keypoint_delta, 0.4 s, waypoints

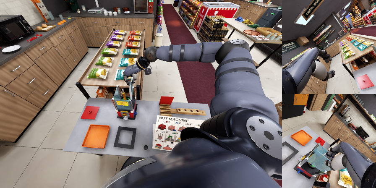R -68 433 424, -8 100 0, -100 -8 0, 0, tips 15 38 124, 24 54 126, 6 53 126, -10 42 58, -22 41 53. L -514 263 124, -1 82 57, 2 57 -82, 35, tips 15 -22 124, 24 -71 125, 7 -71 125, -10 -40 66, -22 -39 59. Base. Head -27 52. Camera 824, 0 79 61, 100 0 0

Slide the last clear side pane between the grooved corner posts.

R500523499495499500504500502t500503499i500498500m500498499r500500503l501499502 L500500500500497504501502496t500500500i500501500m500500500l501500500 B500500499
